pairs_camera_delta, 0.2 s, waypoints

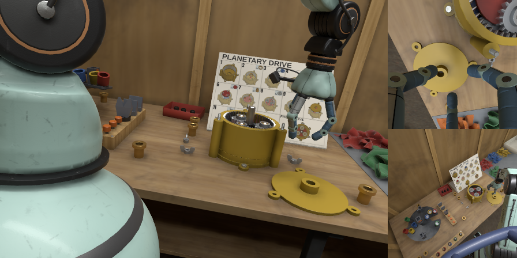R 259 5 654, -13 93 35, 77 -13 62, 52, tips 0 -34 146, 29 17 147, -29 17 146. Base. Camera 342, 12 -93 -35

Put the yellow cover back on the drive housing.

position x=+15 y=+49 z=-12 rotation rx=-1.0 ry=+9.2 rz=+3.2 grip=+3 thumb thumb_x=+0 thumb_y=-1 thumb_z=+0 index index_x=+1 index_y=+1 index_z=+0 middle middle_x=-1 middle_y=+1 middle_z=+0
